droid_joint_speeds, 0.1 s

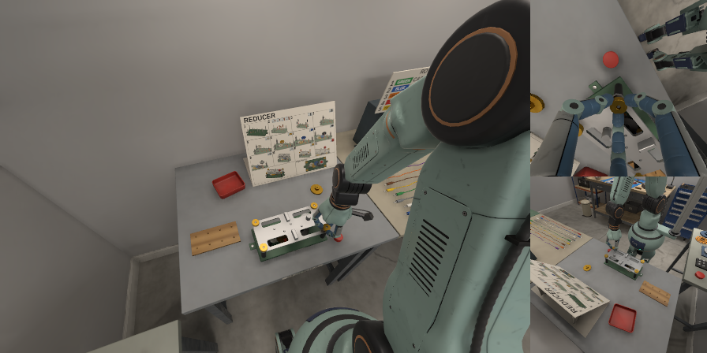R joints 11 18 136 3 22 -137, 325 -63 86, 0 0 -100, -55 84 0, 19, tips 0 -17 147, 15 9 146, -16 9 147. Torso joints 316. Base. Camera 46 196 715, 65 -11 -76, -17 -99 0

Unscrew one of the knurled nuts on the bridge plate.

[0.00, 0.00, -0.01, -0.01, 0.01, -1.51, 0.95, 0.000, -0.043, 0.011, 0.051, 0.029, 0.020, -0.060, 0.039, 0.020, 0.000, 0.000, 0.000, 0.00]
